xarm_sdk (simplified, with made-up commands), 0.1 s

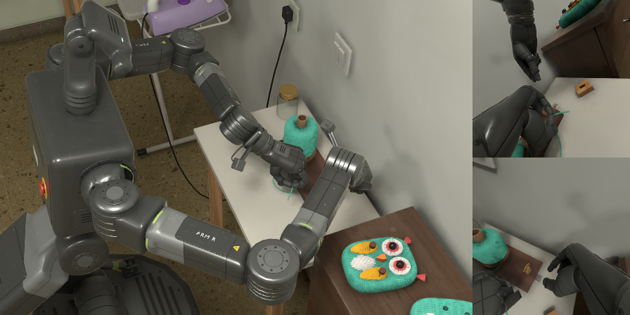R 589 -181 131, -21 40 -89, 98 8 -19, 5, tips 15 33 125, 16 61 126, 6 44 75, -10 40 66, -21 39 59. L 505 -117 72, 18 -13 -97, -79 57 -22, 0, tips 18 -40 106, 19 -51 107, 6 -45 63, -10 -43 55, -22 -42 51. Base. Camera -33 -1079 1414, 25 62 -75, 93 -37 0
right.set_servo_cartesian([589.1, -180.7, 130.5, -168.2, -24.1, 90.0])
right.set_gripper_position(45)
right.move_thumb(14.7, 32.6, 124.8)
right.move_index(15.5, 61.3, 125.6)
right.move_middle(6.4, 43.9, 74.6)
right.move_ring(-9.6, 40.4, 66.0)
right.move_little(-21.3, 39.3, 59.5)
left.set_servo_cartesian([505.0, -117.2, 71.8, -167.1, 0.1, -126.1])
left.set_gripper_position(0)
left.move_thumb(17.7, -39.8, 106.4)
left.move_index(19.2, -51.5, 107.3)
left.move_middle(6.4, -45.0, 62.6)
left.move_ring(-9.8, -43.2, 55.5)
left.move_little(-22.1, -41.8, 51.1)
base.move(0.0, 0.0, 0.0)

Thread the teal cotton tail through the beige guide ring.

right.set_servo_cartesian([589.3, -180.8, 130.4, -168.2, -24.1, 90.0])
right.set_gripper_position(46)
right.move_thumb(14.8, 32.4, 124.8)
right.move_index(15.0, 61.4, 125.8)
right.move_middle(6.4, 43.9, 74.7)
right.move_ring(-9.7, 40.5, 65.3)
right.move_little(-21.2, 39.8, 58.9)
left.set_servo_cartesian([521.2, -105.2, 75.6, -163.8, 0.6, -117.0])
left.set_gripper_position(4)
left.move_thumb(18.7, -46.8, 102.4)
left.move_index(20.1, -46.6, 104.6)
left.move_middle(6.4, -44.5, 62.9)
left.move_ring(-9.9, -42.8, 55.6)
left.move_little(-21.5, -41.0, 51.4)
